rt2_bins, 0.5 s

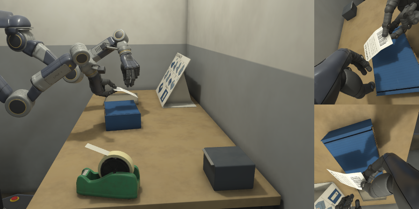R 581 77 164, 51 82 -27, -30 -13 -94, 0, tips 15 40 124, 23 50 125, 6 52 125, -11 42 56, -22 41 51. L 617 197 167, -3 4 -100, -59 80 5, 24, tips 15 -28 124, 23 -66 126, 6 -66 126, -10 -40 66, -21 -39 59. Base. Camera 923 -1072 422, -12 96 -27, 99 13 -1

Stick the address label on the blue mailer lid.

0 128 127 128 128 128 128 255 128 128 128 128 128 128 128 128 128 128 128 128 128 128 128 128 127 128 128 128 128 193 128 128 128 128 128 128 128 128 128 128 128 128 128 128 128 123 154 118
